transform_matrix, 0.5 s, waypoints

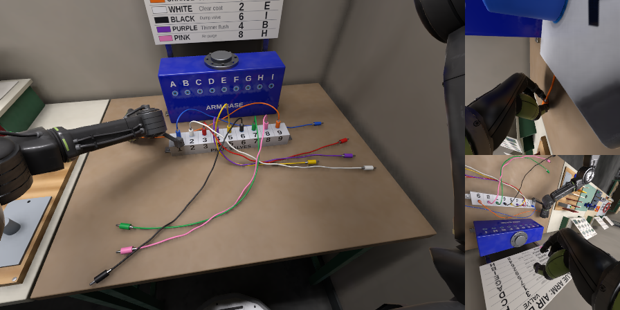R 634 -162 478, 80 -2 -60, -39 75 -54, 15, tips 15 26 124, 15 68 125, 6 44 74, -10 40 66, -22 39 60. L 659 253 14, 9 72 -69, -99 11 -1, 0, tips 14 -37 124, 17 -59 126, 7 -44 68, -9 -40 61, -20 -39 55. Base. Head -8 49. Camera 101 -11 504, 65 -9 -75, -14 -99 0
right matrix: -0.457 -0.392 0.798 0.634 -0.666 0.746 -0.015 -0.162 -0.589 -0.538 -0.602 0.478; gripper: 0.015; thumb: 0.015 0.026 0.124; index: 0.015 0.068 0.125; middle: 0.006 0.044 0.074; ring: -0.010 0.040 0.066; little: -0.022 0.039 0.060
left matrix: -0.069 -0.994 0.090 0.659 -0.682 0.113 0.722 0.253 -0.728 -0.011 -0.686 0.014; gripper: 0.000; thumb: 0.014 -0.037 0.124; index: 0.017 -0.059 0.126; middle: 0.007 -0.044 0.068; ring: -0.009 -0.040 0.061; little: -0.020 -0.039 0.055
base: 0.000 0.000 0.000
head: -0.140 0.847

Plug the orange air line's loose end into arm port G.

right matrix: -0.458 -0.393 0.798 0.635 -0.666 0.745 -0.015 -0.162 -0.589 -0.539 -0.603 0.477; thumb: 0.015 0.025 0.124; index: 0.015 0.067 0.125; little: -0.021 0.039 0.060
left matrix: -0.074 -0.993 0.086 0.670 -0.685 0.114 0.720 0.249 -0.725 -0.006 -0.689 0.037; thumb: 0.018 -0.057 0.117; index: 0.019 -0.037 0.117; middle: 0.007 -0.045 0.063; ring: -0.010 -0.041 0.057; little: -0.021 -0.040 0.052
base: 0.000 0.000 -0.001
